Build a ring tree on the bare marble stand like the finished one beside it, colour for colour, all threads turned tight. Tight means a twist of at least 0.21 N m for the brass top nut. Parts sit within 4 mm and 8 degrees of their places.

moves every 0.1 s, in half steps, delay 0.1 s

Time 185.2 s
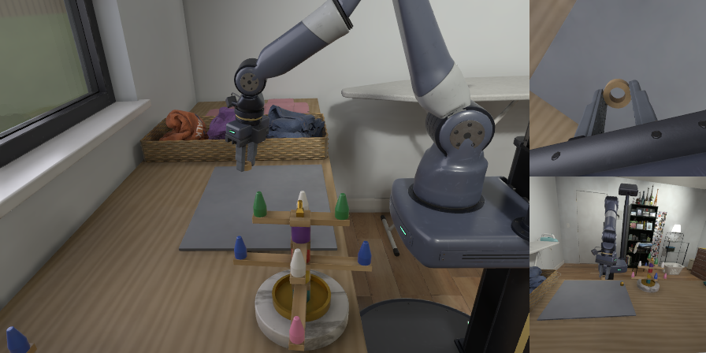C526 R485592457486598510559500581030e562484442

R536460403500478500500
R536460403498480499500
R533462404498480499500
R530462401498480499500
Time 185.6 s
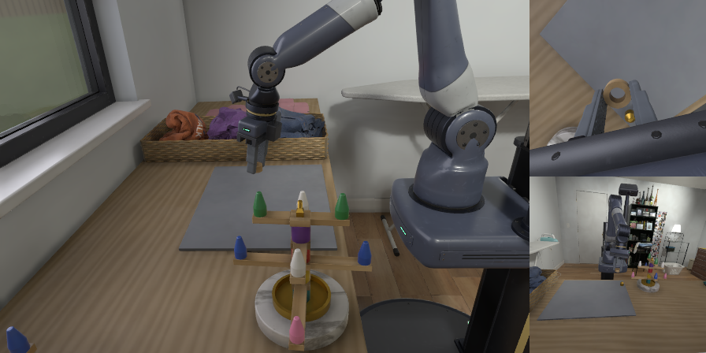C526 R492584436485598508546500589030e573480436

R528462400498480499500
R527464401500480500500
R528464400500480500500
R531462400498480499500
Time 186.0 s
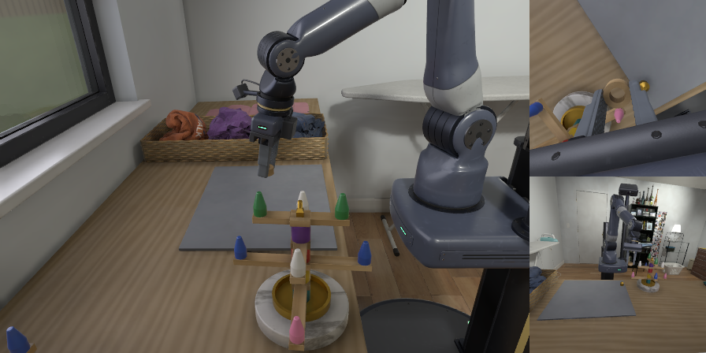C526 R499576414484598506532499595030e580478431

R534460402497480500500
R540462407497480500500
R547464412498480499500
R548470423498482499500
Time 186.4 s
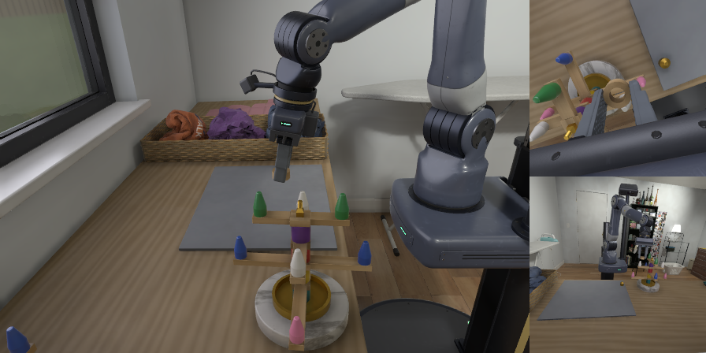C526 R507568392483598503517500599030e585477429

R548478436498484499500
R536490455500488500500
R522502472500492500500
R510506487
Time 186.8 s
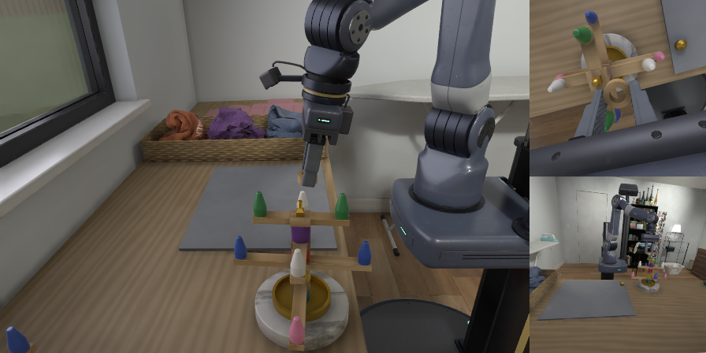C526 R516564380483598502506500600030e588477427

hold
hold
hold
hold
hold
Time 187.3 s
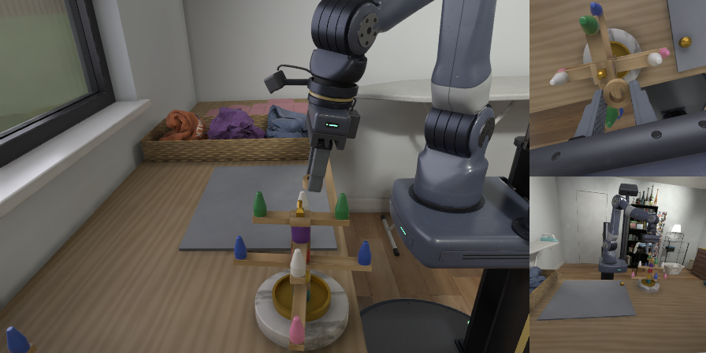C526 R516565379483599501505500600030e588477427

R501500506
hold
hold
hold
R489502491
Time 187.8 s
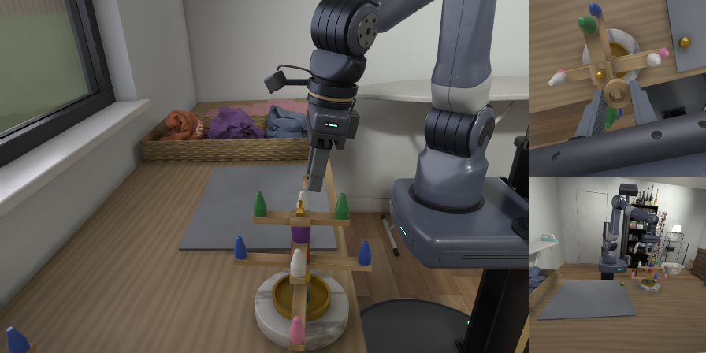C526 R516565379483599501505500600030e588477427

R476506481
R475510477
R479514481
R487518490
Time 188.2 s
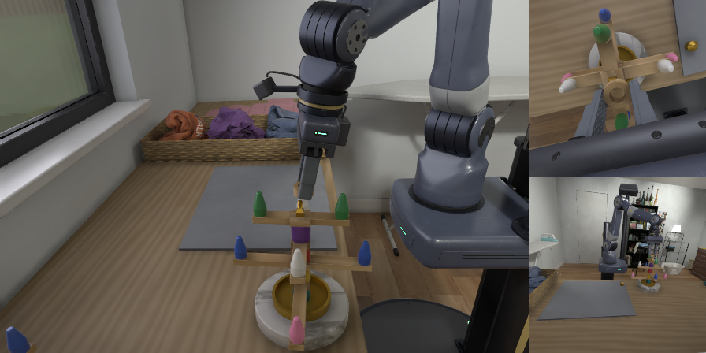C526 R511567374483599501505500600030e582478423

R496520499
R500520503
R503522502
R502522501
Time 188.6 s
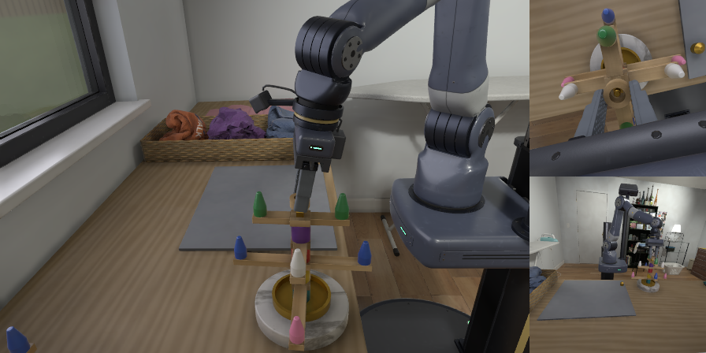C526 R511572374483599501505500600030e581479421

R500520503
R500510503
hold
hold
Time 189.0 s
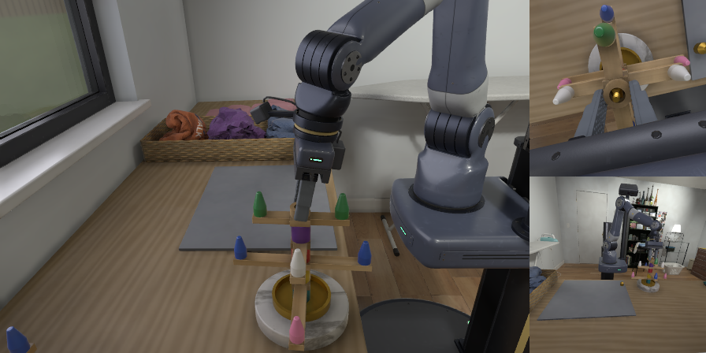C526 R511575374483599501505500600030e580479421

hold
R502500501500500500516
hold
hold
R500498503
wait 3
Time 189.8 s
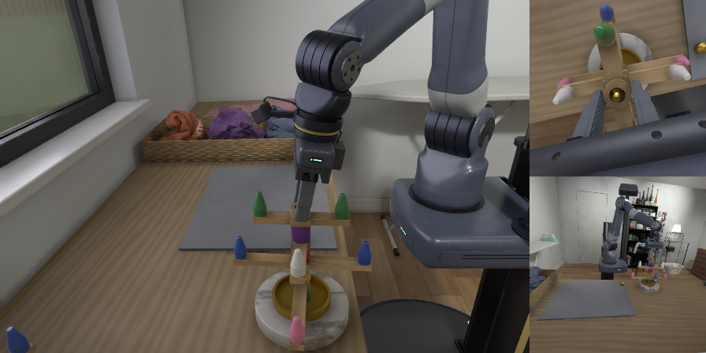C526 R511575374483599501505500600043e580479421

hold
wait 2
R503482502
R508462503
R509442507
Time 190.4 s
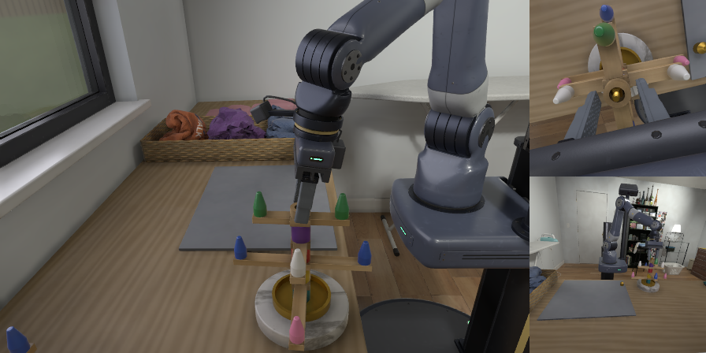C526 R511572374483599501505500600046e581479422

R509428515498502499500
R507424526500504497500
R506426535500506497496
R504446544499506494500
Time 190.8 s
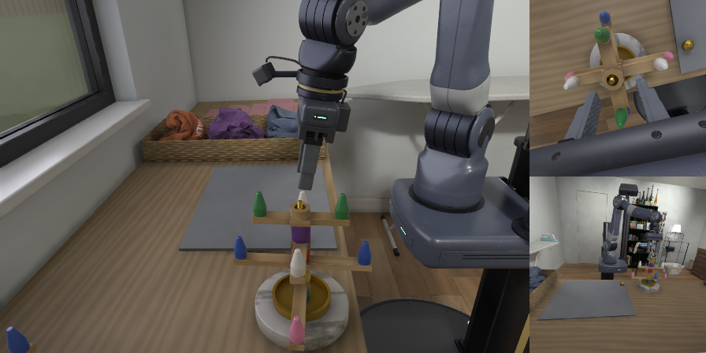C526 R513557378484599501507500600046e587477428

R503472554499508494500
R503502564499510494500
R504526575501510493500
R504548579499512492500
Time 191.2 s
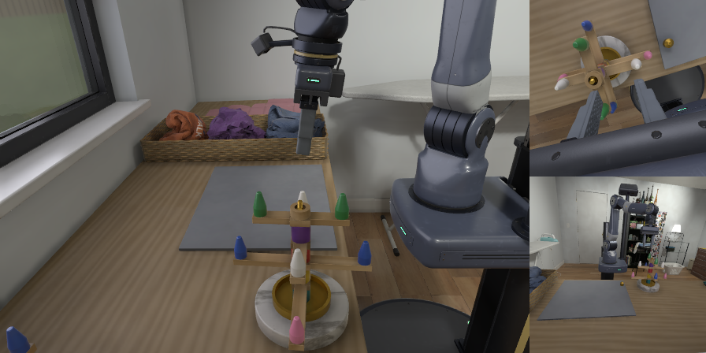C526 R514554392489599501515500599042e591476432

R505562578498512493500
R504572575499510494500
R504576569499510494500
R504582562499510494500
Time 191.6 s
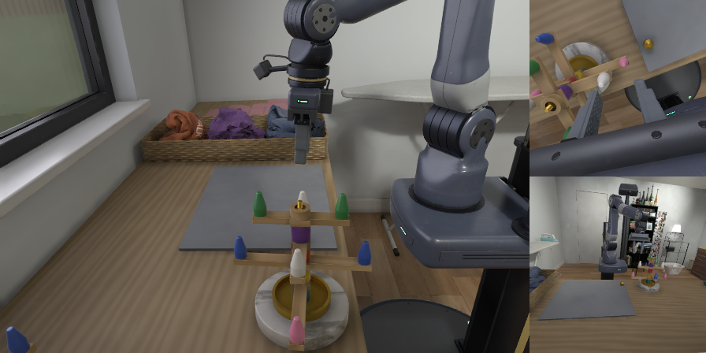C526 R514568406494600501522501598042e589476434

R504588557499508494500
R504590547501506496500
R503592538500506497500
R502594532500504497500
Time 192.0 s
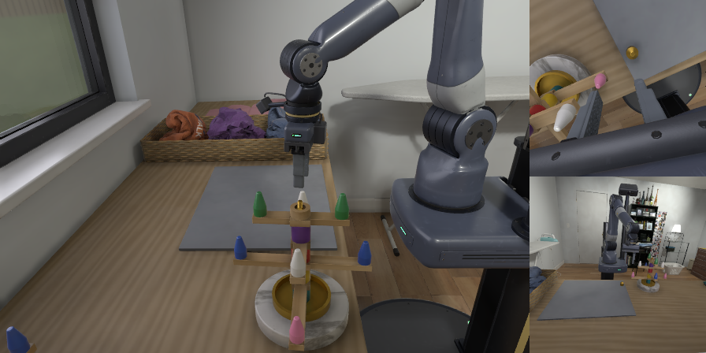C526 R515587418498600500528500596042e579478433

R502596530500504497500
R503590522498504499500
R502580520
R503562512500502500500
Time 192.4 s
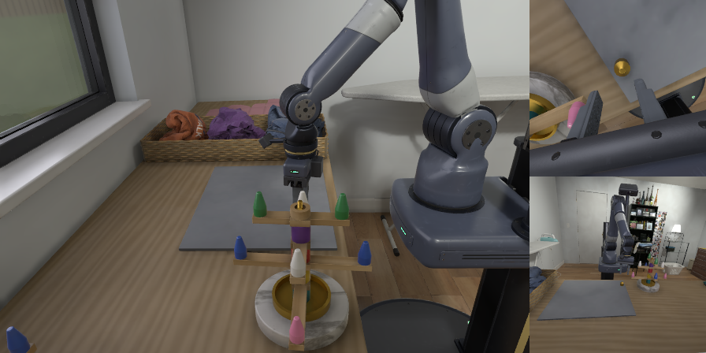C526 R515608423500600499531501595042e564483432

R501544508
R502524504
hold
hold
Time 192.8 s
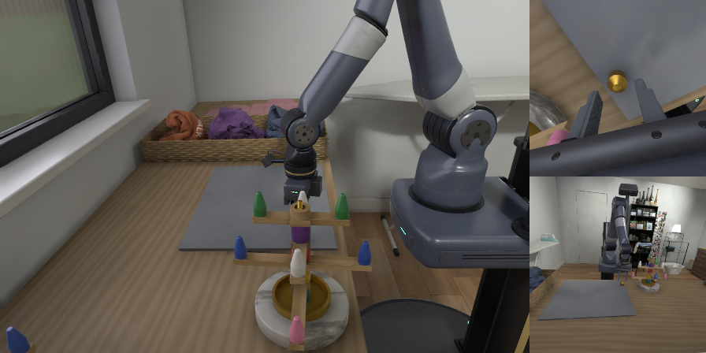C526 R515616425500600500531500595042e559486432

hold
hold
R500500500
hold
R501498498
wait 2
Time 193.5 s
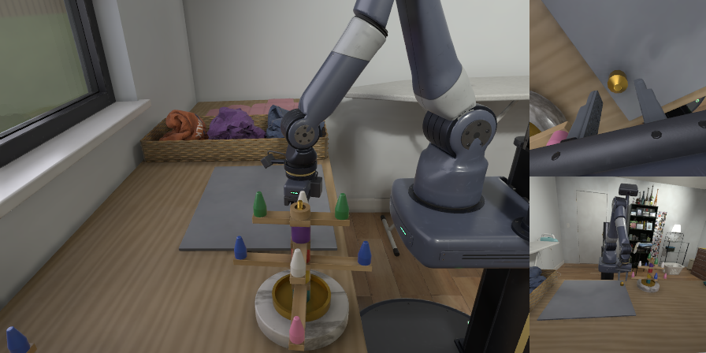C526 R515616424500600500531500595042e559486432

hold
R502512501
R502524501
R502532501
R500534503
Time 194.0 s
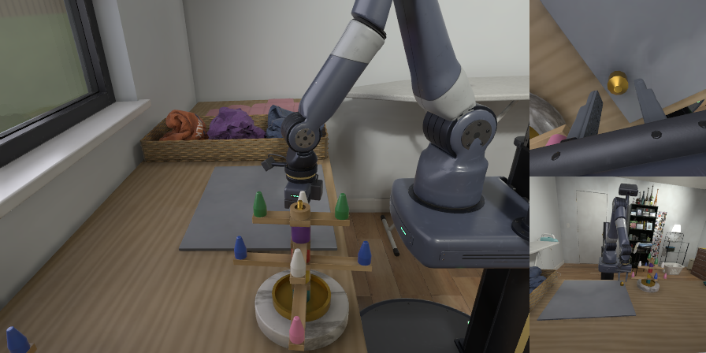C526 R515619424500600500531500595042e555488431

R500530503
R502524501
R502514501
hold
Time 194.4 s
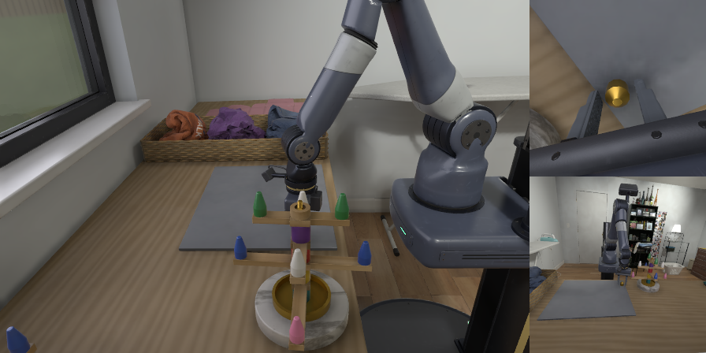C526 R515626424500600500531500595042e551491430

hold
R500498500500500500474
hold
hold
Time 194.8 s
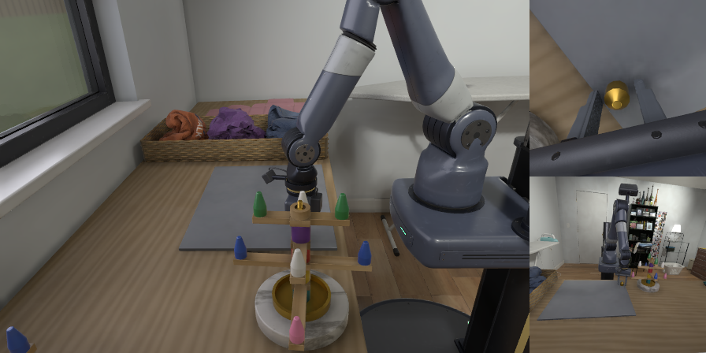C526 R515626424500600500531500595034e551491430

hold
hold
hold
R502482501
R502462501
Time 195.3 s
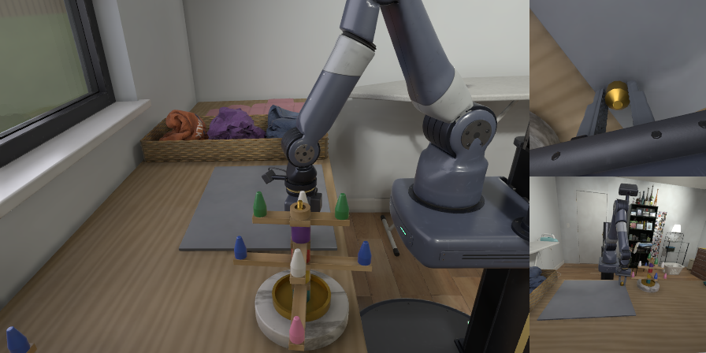C526 R515626424500600500531500595027e552490431

R503442500
R501428498
R501420496500498500500
R500418490500496500500
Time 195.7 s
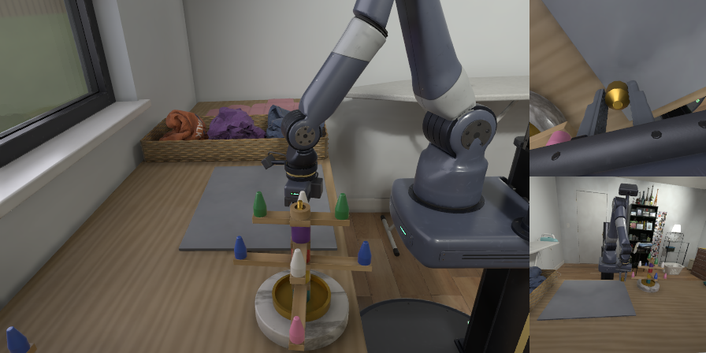C526 R515612424500600500531500595027e564483432

R500414484500494500500
R500408477500494500500
R500408467500490500500
R501410457500486500500
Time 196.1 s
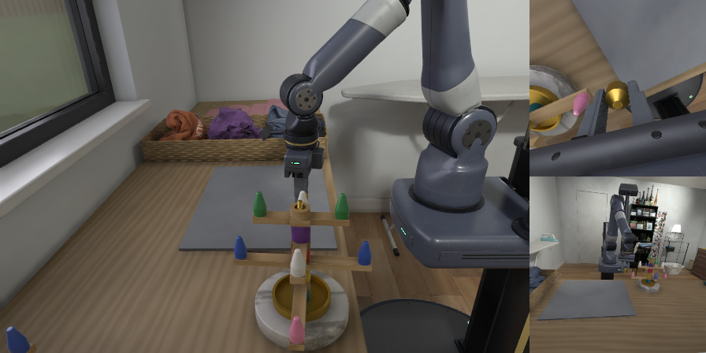C526 R515593420499600500527500596027e579478433

R499414446498482499500
R501420437498480499500
R499424430500480500500
R500430426500478500500
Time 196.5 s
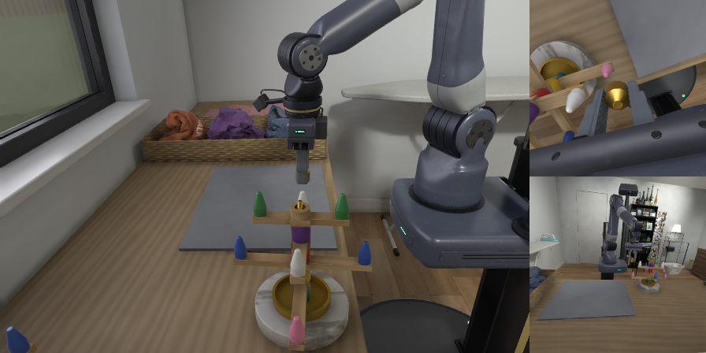C526 R515574407500600500513500599027e586476433

R501434422498476499500
R500440419498474499500
R500454423500476500500
R500472429500478500500
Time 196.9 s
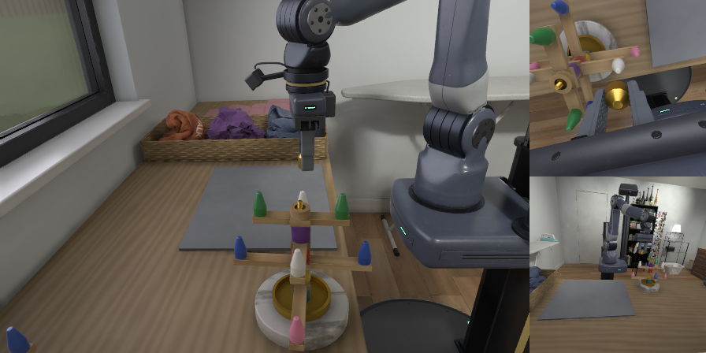C526 R515561390500600500494500600027e585477429

R500498442498482499500
R500518452498484499500
R500532467499488502500
R501532480499494502500
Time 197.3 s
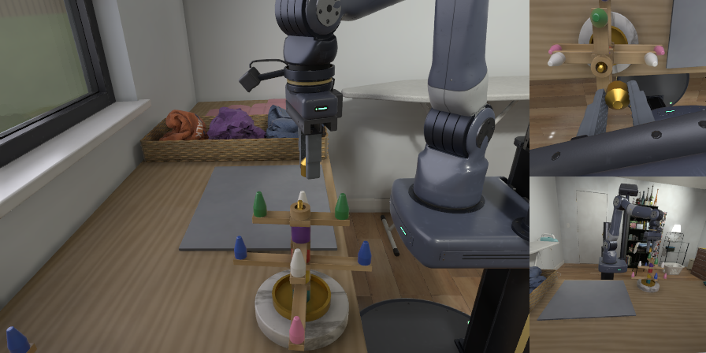C526 R515562377500600500481500598027e581479423

R502520491
R501506498
hold
hold
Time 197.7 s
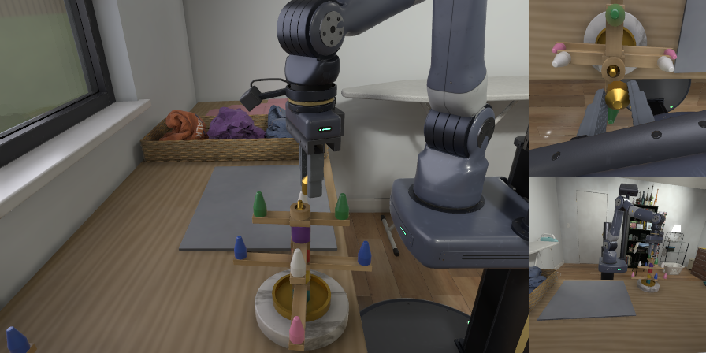C526 R515565375500600500480500598027e580479422

hold
hold
R500498503
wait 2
R490502500500498500500
R478506495
R479512494
R488514499
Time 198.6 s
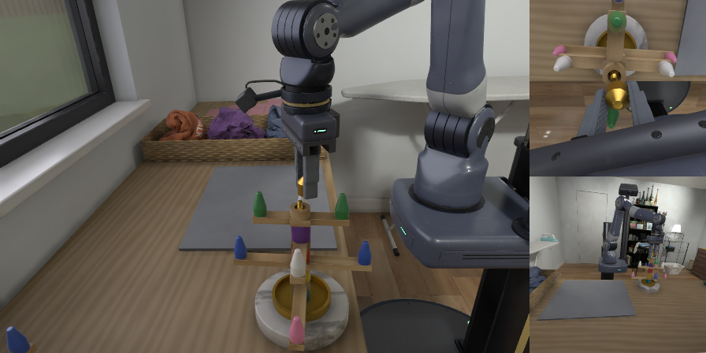C526 R512566374500600500479500598027e576480420

R496512502
R499512502
R502510501
R502508501
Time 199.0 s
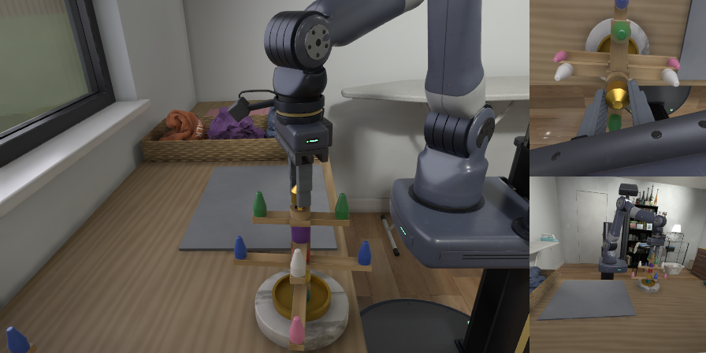C526 R511570374500600500479500598027e575481420

R502504501
hold
hold
R502498501
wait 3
R500500503500544500500
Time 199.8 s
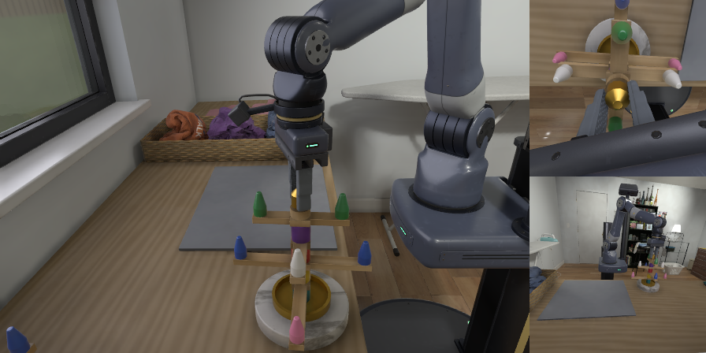C526 R511570374500600500483500599027e575481419

R502502504500588500500
R502502504500606500500
R502502504500606500500
R502502504500604500500
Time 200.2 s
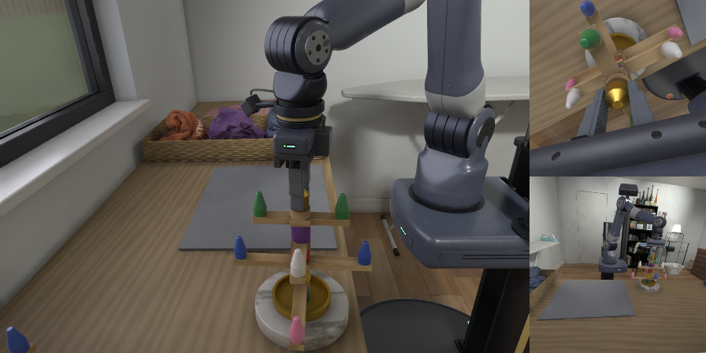C526 R511570374500600500549500587027e575481420

R502502504500604500500
R502502504500608500500
R503502502500606500500
R503502502500606500500
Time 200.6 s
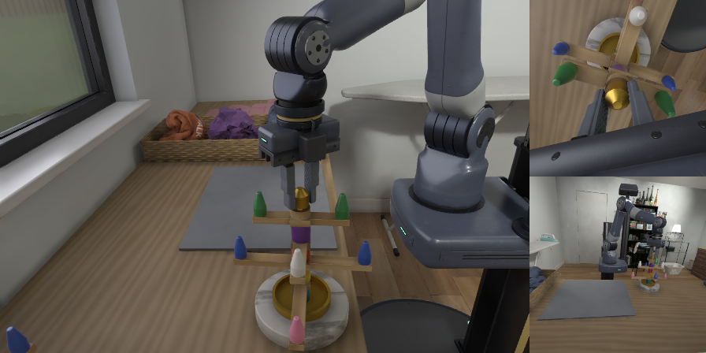C526 R511570374500600500599500516027e575481419

R502502504500606500500
R502502504500606500500
R502502504500606500500
R502502504500606500500
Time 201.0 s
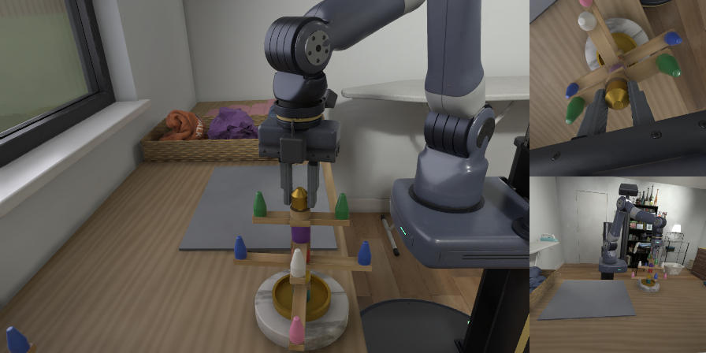C526 R511570374500600500586500449027e575481419

R503502502500606500500
R503502502500604500500
R503502502500606500500
R503502502500606500500
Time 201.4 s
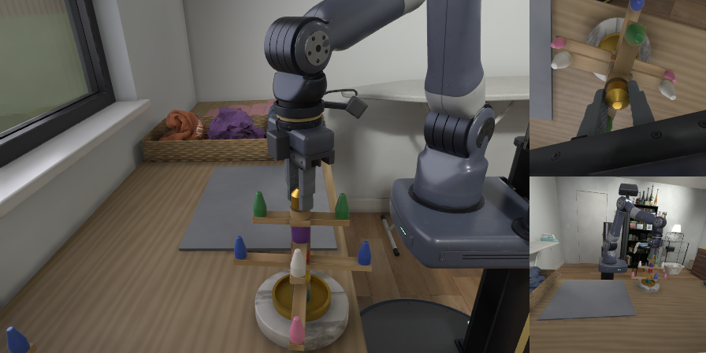C526 R511570374500600500524500403027e575481419

R503502502500606500500
R503502502500606500500
R503502502500608500500
R503502502500604500500
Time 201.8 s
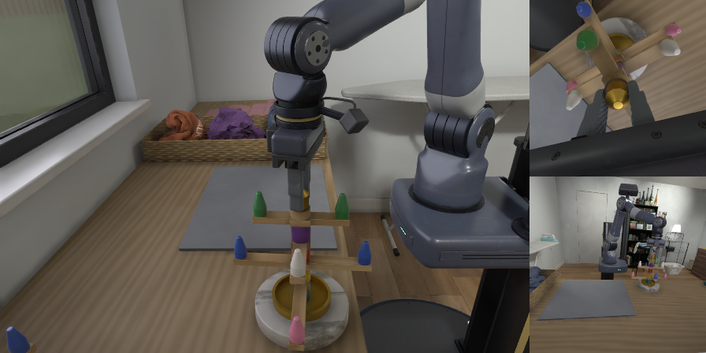C526 R511570374500600500447500415027e575481419

R503502502500606500500
R503502502500606500500
R503502502500608500500
R503502502500606500500
